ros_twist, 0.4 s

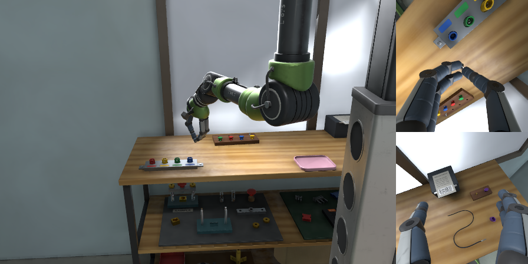R 605 -174 203, 71 -6 -71, -9 -100 0, 126, tips 0 -75 146, 12 74 147, -12 74 147. L 424 500 94, 16 13 -98, 50 84 19, 0, tips 0 8 145, 12 -9 147, -12 -6 147. Base. Camera -615 285 494, 92 18 -34, 18 -98 -3

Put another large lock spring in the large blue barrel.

right_twist: {linear: {x: 0.000, y: 0.000, z: 0.000}, angular: {x: 0.00, y: 0.00, z: 0.00}}
right_gripper: {position: 0.126}
right_thumb: {thumb_x: 0.000, thumb_y: 0.000, thumb_z: 0.000}
right_index: {index_x: 0.000, index_y: 0.000, index_z: 0.000}
right_middle: {middle_x: 0.000, middle_y: 0.000, middle_z: 0.000}
left_twist: {linear: {x: -0.070, y: 0.020, z: -0.074}, angular: {x: -0.21, y: 0.24, z: 0.00}}
left_gripper: {position: 0.000}
left_thumb: {thumb_x: 0.000, thumb_y: 0.000, thumb_z: 0.000}
left_index: {index_x: 0.000, index_y: 0.000, index_z: 0.000}
left_middle: {middle_x: 0.000, middle_y: 0.000, middle_z: 0.000}
cmd_vel: {linear: {x: 0.000, y: 0.000}, angular: {z: 0.000}}
